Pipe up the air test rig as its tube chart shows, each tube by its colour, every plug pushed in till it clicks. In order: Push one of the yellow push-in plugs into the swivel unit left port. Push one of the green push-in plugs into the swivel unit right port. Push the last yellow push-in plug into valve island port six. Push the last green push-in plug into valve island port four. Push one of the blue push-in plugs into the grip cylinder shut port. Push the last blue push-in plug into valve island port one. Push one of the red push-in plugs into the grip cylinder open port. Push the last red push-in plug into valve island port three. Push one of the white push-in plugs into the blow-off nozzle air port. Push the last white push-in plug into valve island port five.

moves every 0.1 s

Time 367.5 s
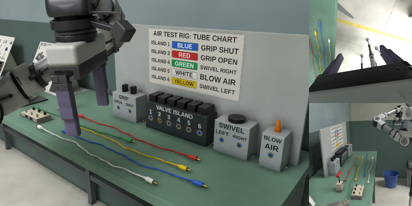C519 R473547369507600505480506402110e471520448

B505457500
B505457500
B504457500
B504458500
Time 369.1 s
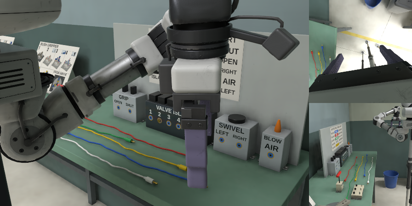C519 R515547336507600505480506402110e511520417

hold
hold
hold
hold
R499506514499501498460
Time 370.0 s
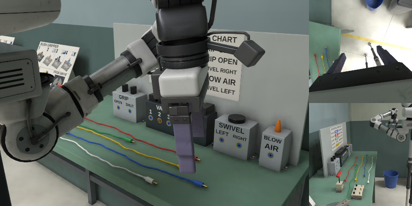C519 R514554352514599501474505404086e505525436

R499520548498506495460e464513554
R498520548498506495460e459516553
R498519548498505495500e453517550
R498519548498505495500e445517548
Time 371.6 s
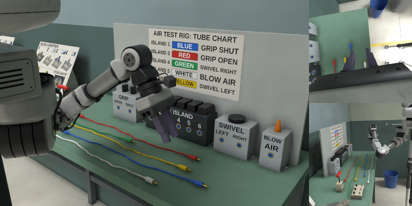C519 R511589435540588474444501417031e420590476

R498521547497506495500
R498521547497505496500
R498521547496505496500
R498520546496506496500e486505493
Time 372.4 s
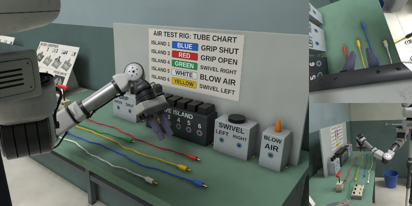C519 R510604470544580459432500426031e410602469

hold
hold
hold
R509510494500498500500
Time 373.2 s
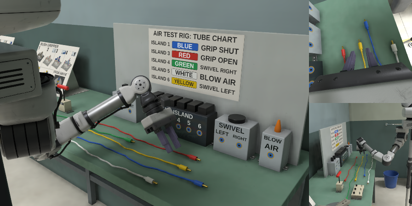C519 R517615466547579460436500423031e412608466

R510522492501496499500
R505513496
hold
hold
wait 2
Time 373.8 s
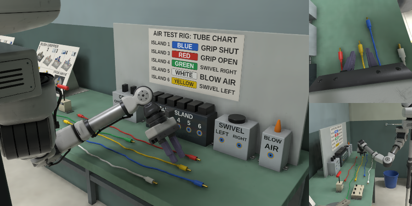C519 R520621464549579463439501421031e412612464

R501501500
R502502498
R503504497499500501500
R504504497
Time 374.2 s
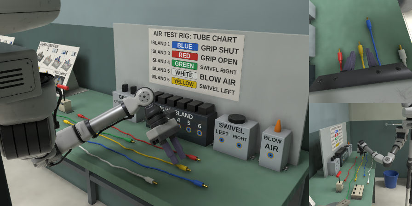C519 R521622464548579462439500421031e413612464

R504504497
R503504497
R503503498
R503504498
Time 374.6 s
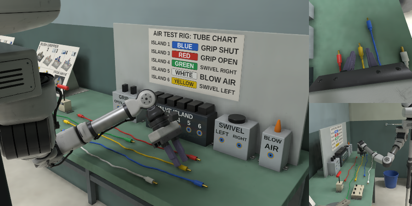C519 R522623462548579462438500421031e414613463

R503505498
R502505499
R501505499
R500506500
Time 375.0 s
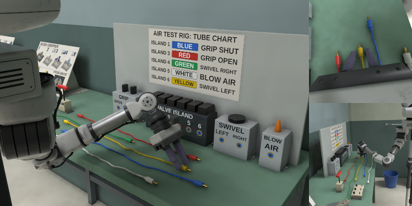C519 R523625462548579462439500421031e414614463

R500506500
R500506500
R500506500
R500500500
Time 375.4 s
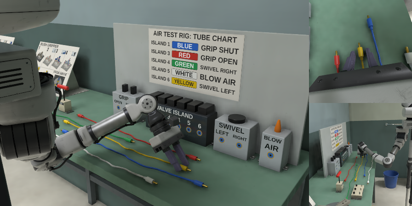C519 R523627462549578462439500421031e414614462

hold
hold
hold
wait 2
R500500500500500500468
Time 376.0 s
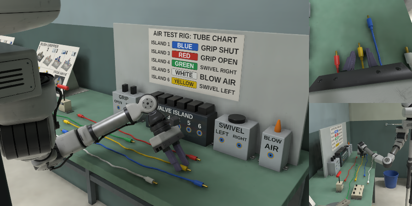C519 R523627462548579462439500421031e414614462

hold
hold
hold
hold
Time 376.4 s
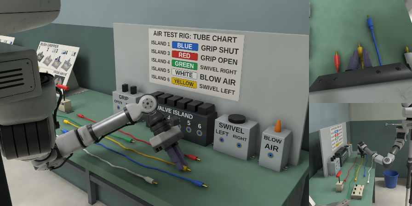C519 R523627462549579462439500421013e414614462

hold
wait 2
R501491502
R503482504
R504479504500497500500
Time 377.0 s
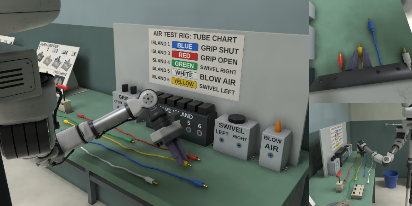C519 R524622463549579462439500421013e415612464

R505479504500493500500
R505479504500488500500
R504479504500484500500
R504479504500481500500
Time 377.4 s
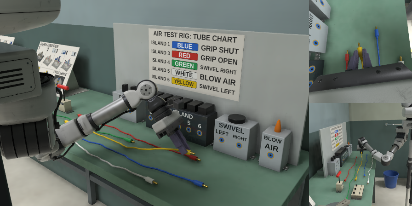C519 R525614464554579470453499412013e415608467

R504479504500481500500
R505480504500481499500
R506480505500481499500
R506480505501481500500e507492506
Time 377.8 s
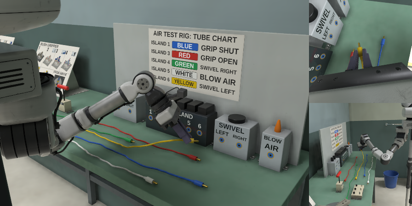C519 R527605466561579487480499402013e415605469

R507480505501482500500e510489508
R509481506500482500500e511486510
R510483507500481500500e513485510
R513489507500481500500e517488508
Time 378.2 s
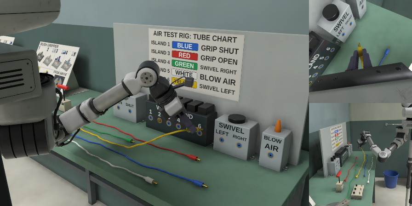C519 R532596469561579507512499401013e420599473

R516495508500481500500
R517503509501481500500
R515510509501481500500
R513514509500481500500
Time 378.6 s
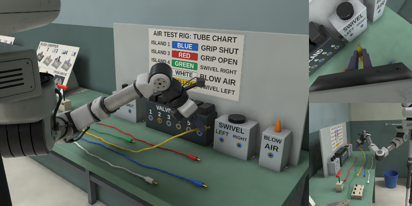C519 R539598473557579524540499408013e428596475

R512515509500481500500
R511516508501481500500
R510516508501481500500
R509517509501482500500
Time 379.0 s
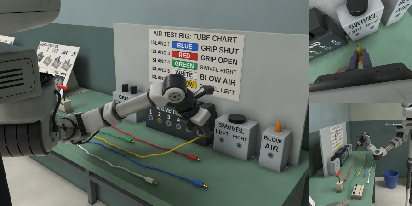C519 R543605477548579539564499423013e436597475

R509517509500483501500e518496501
R509517509500486500500e512490504
R508517509501491500500e508493502
R507516508500496500500
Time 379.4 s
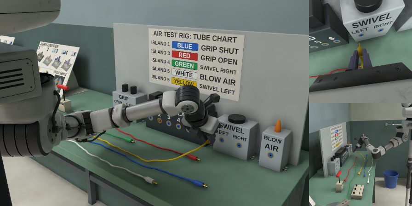C519 R547613481540579547577500436013e441595475

R506515507
R503509505500500500500
hold
R500500500
hold
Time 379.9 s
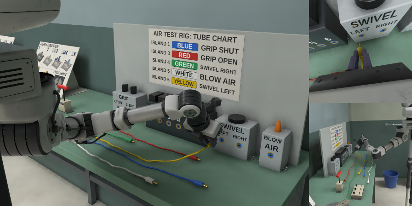C519 R549616483540579547577500436013e442597475

hold
R502500500
R504500501
R506500502
R506500501
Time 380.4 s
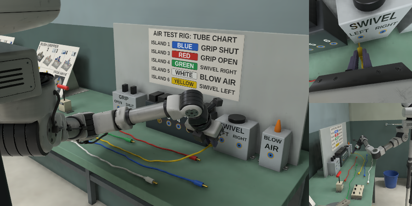C519 R550616483539579547577500436013e443596475

R506499501
R506499501
R505500502
R505500502
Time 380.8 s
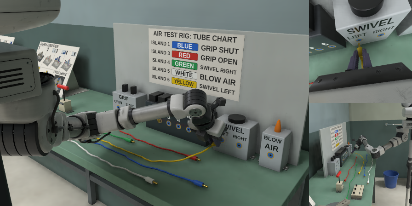C519 R552616484540579547577500436013e445596475

R505500502
R504500503
R503500504
R503500504
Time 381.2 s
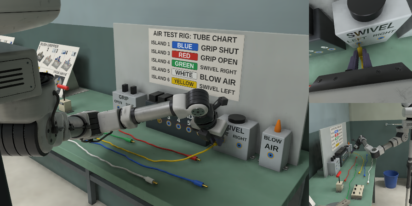C519 R554616485540579547577500436013e447595475

R503500504
R504499505
R504499505
R504499506
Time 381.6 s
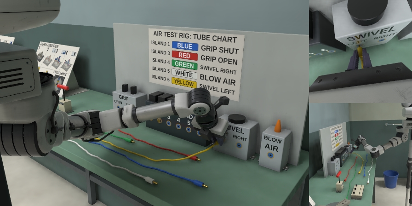C519 R555616486539579546577500436013e448595475

R504499506
R505499507
R506500508
R506500508
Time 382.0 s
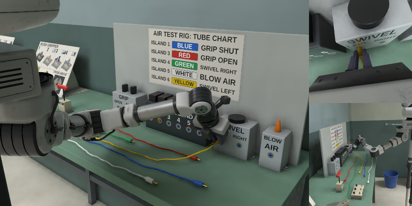C519 R556616487539580546577500436013e449594475

hold
R502499503
R500499501
R499499499
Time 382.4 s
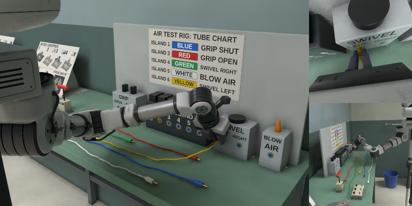C519 R557616488539580546577500436013e449594475

R498499499
R498499498
hold
hold
R500499500500500500500
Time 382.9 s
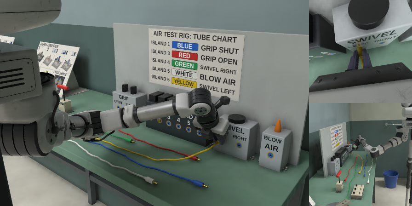C519 R557616488540579547577499436013e448595475

hold
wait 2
R499499500500500500519
hold
hold
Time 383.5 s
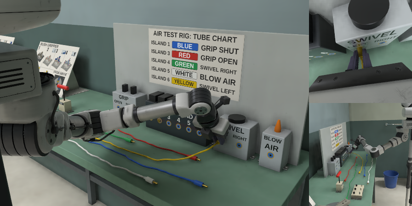C519 R557616488540579547576499436013e448594475

hold
hold
hold
R499497498
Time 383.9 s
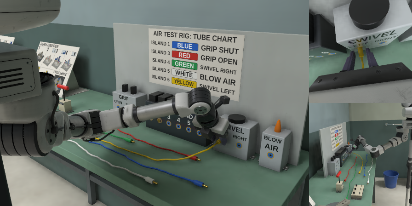C519 R557616488540579547577499436032e448594475

R494486492
R488475488
R483470488500503500500
R479473492500508501500
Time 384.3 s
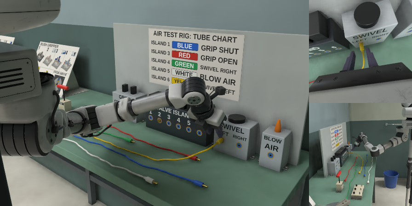C519 R551605483541579546574500433032e446591476

R472480501500513500500
R467489508500516500500
R465495513499518500500
R465499515499519500500
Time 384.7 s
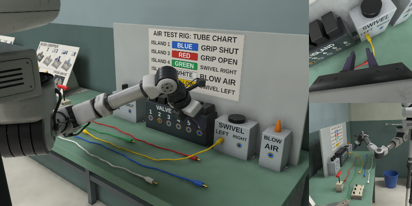C519 R536601487551579534556500417032e428592477

R465500516500519500500
R465500515500518500500
R465500515499518500500
R465500516499518500500
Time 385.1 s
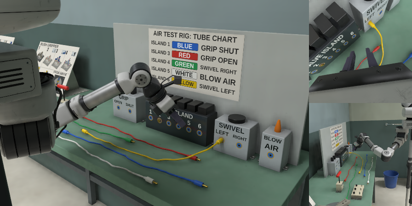C519 R523601492558579521534500406032e409595472

R465500516500518500500
R464500515500519500500
R464500515500519499500e481504489
R465500515500518500500e485504491
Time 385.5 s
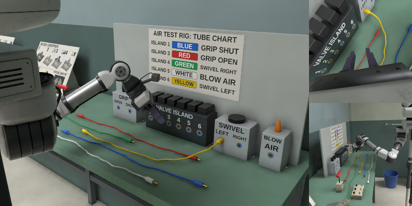C519 R507601499562578505507500400032e397596466

R465500515500518500500
R465500515500519500500
R465500515500519500500
R465502515500518500500
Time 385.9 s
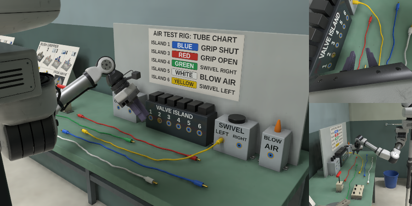C519 R490601506561578485475501403032e393596464

R466507515500518500500
R468512514500518500500
R471519512500519500500
R474525511500518501500
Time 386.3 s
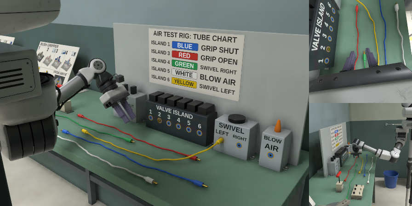C519 R477607512555578469450501414032e392594465

R479529509500516501500e501492504
R483531507500514500500e500493503
R486528506500508500500
R491523503
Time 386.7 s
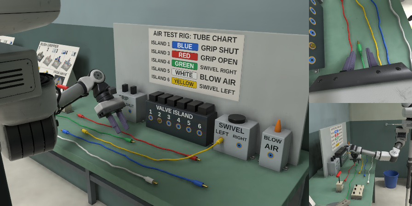C519 R470620515549577460436500423032e393593466

R496512501
hold
hold
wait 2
R502501500
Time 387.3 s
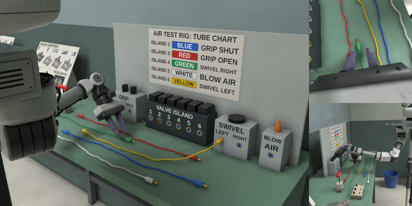C519 R469622515549578460436500423032e393594465

R504502499500499500500
R505502498
R504502497500499500500
R504502497500498500500
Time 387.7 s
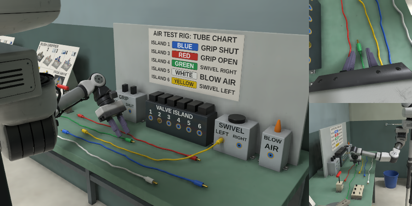C519 R471622515549578461437500422032e393595465

R505502498
R505502498500499500500
R505502497500498500500
R505502498
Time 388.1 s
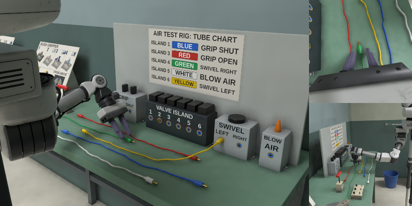C519 R473623514550578462439500421032e393596464

R505502498500499501500
R505502498500499501500
R503503498
R502504499500499500500
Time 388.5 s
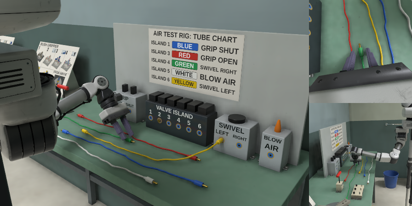C519 R475624513550578463441500420032e393597464

R501504500
R500505500
R500506500
R500506500
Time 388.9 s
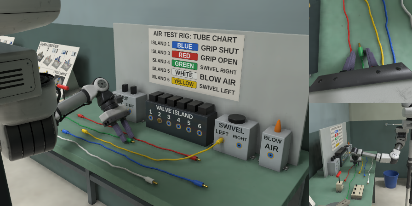C519 R475626513551578463441500419032e393598463

R500506500
R500506500
R500500500
hold
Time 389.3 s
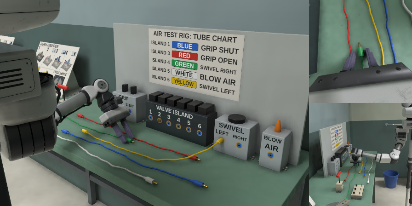C519 R475627513551578463441500419032e393598463

hold
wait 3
R500500500500500500468
hold
hold
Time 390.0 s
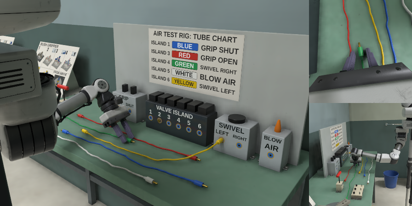C519 R475627513551578463441500419032e393598463

hold
hold
hold
hold
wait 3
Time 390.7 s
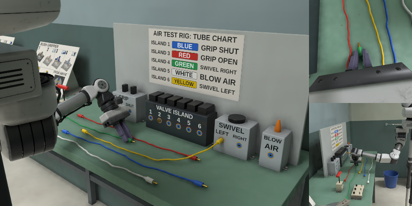C519 R475627513551578463441500419013e393598463

R505488499
R511474497
R516465496500497500500
R518461496500493499500
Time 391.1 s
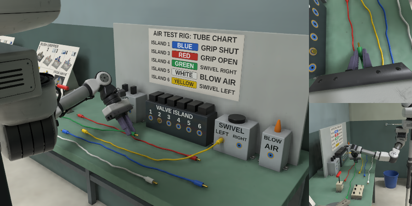C519 R479618512551578464443500418013e394594466

R519460495500488499500
R521461493500484500500
R525465490500482500500
R529470487500482499500
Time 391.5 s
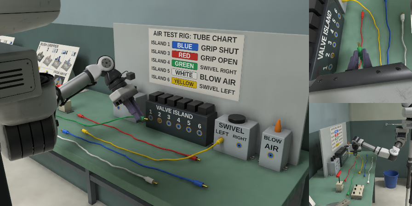C519 R489601508557578476462500407013e393589467

R532478483500482499500
R535484480500481500500
R537492477500481500500
R537499476500482499500
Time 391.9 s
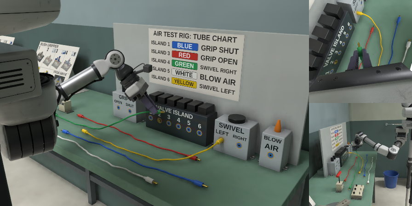C519 R502594501562578491486500401013e394586469

R537502476500482499500e512501506
R537503475500481500500e517499509
R537504475500481500500
R536504475500482500500
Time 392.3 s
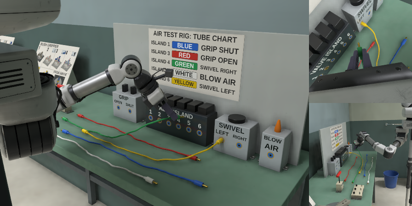C519 R520595489562578511517500401013e401584472

R536503475500482500500
R537504475501481500500
R537504475501481500500
R537504475500481500500
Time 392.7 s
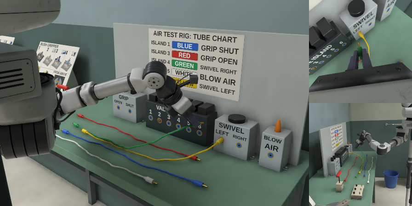C519 R536597478556578528544501410013e419580479

R537506476500481500500
R537509479500482500500
R537515484500482500500
R536521490501482499500
